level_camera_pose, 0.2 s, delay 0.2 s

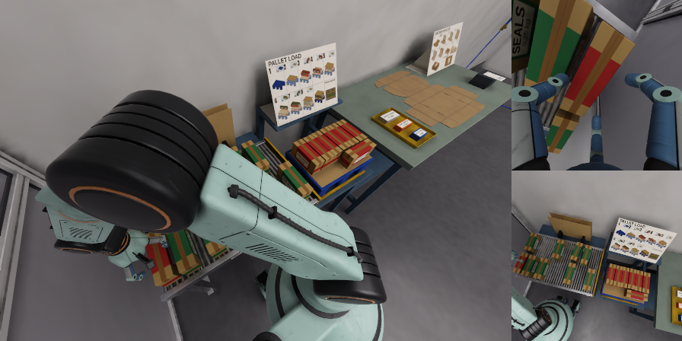R -348 623 107, -1 100 0, -85 -1 -52, 93, tips 0 -54 146, 47 27 146, -47 27 146. Base. Head -31 55. Camera 748, 0 82 57, 100 0 0
R413656277499600500415499448093t500500500i500500500m500500500 B500500500 E500500

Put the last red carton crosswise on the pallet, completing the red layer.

R413660277500600500415500448092
